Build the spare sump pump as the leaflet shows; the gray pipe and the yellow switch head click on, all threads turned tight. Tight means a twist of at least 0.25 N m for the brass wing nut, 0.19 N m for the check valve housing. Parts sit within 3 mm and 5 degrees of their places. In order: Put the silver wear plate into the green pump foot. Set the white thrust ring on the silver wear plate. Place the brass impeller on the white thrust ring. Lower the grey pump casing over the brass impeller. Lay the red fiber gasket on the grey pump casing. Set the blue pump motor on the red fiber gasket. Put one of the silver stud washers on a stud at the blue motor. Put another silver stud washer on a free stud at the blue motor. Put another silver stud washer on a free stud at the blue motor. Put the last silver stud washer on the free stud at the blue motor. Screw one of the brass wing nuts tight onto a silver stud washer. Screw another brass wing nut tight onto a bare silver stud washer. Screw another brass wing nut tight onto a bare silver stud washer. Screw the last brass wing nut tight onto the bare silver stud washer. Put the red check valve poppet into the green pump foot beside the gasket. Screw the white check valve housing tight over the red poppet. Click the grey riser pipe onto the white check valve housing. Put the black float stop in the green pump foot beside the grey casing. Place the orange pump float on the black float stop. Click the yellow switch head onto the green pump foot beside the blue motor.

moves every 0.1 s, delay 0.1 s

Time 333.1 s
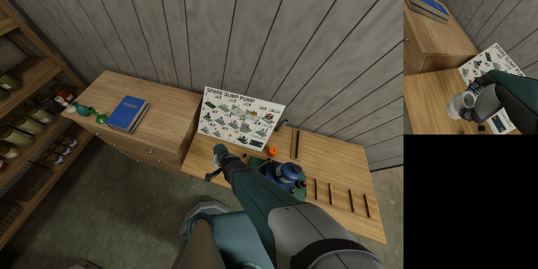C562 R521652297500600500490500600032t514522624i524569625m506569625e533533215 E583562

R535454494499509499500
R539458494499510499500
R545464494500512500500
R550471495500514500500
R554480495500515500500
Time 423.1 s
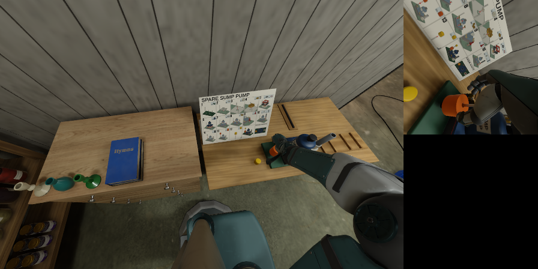C562 R600666317539592501499500600054t515513624i524582626m506581625e559547239 E583562

R489498493502508508500t500499500m500499500
R486499491502510510500t500506499i500498499m500496499
R485500491502511511500t500502500i500497500m500498500
R485503491502511511500t500505500i500497500m500497500
R485506491502511511500t500499500i501500500m500501500
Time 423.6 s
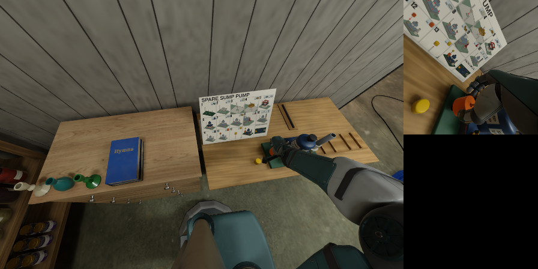C562 R593666313524597499515497599044t516517624i524577625m506577625e557545236 E583562

R484512490502511511500t500499500i501500500m501500500
R485517490502511511500m501500500
R486524491502511510500m500499500
R487528492502510509500i499500500
R490525494501507507500
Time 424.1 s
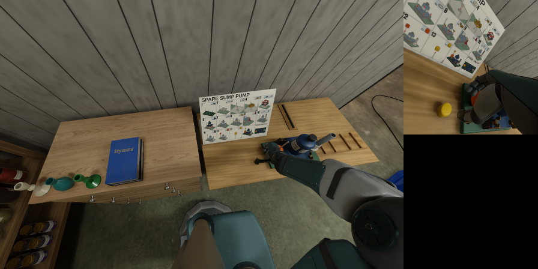C562 R585674308506600499535499594044t515517624i524577625m507576625e556546238 E583562

R493517496501505504500
R496508498
R498503498500501501500
hold
hold
